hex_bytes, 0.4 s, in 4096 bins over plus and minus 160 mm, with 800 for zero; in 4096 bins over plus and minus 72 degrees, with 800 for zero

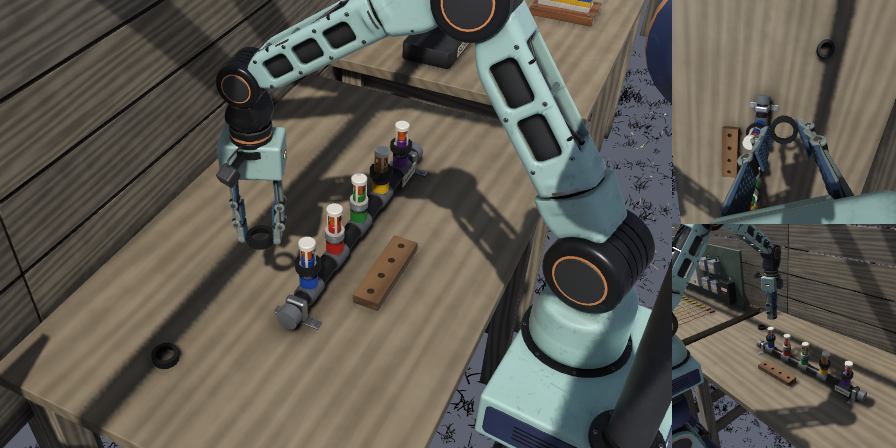R -133 817 937, -1 100 0, -100 -1 9, 44. Base. Camera 1004, -1 65 76, 100 1 0

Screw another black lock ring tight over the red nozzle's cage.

4CC47378E80B7FD486B73800800800
